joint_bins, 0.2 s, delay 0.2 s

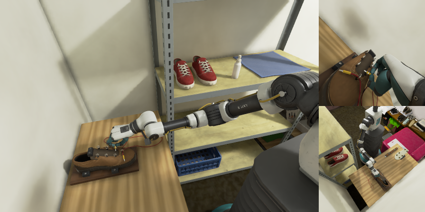R joints 8 42 82 32 -23 0, 558 -537 94, 49 -19 -85, 87 0 50, 0, tips 17 37 106, 19 52 108, 6 45 65, -10 42 57, -22 41 52. Torso joints 371. Base. Camera 501 34 734, -26 -74 -62, -93 37 -6

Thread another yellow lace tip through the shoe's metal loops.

128 128 128 128 128 128 0 128 128 128 128 128 128 128 128 128 128 128 128 128 128 128 128 128 128 128
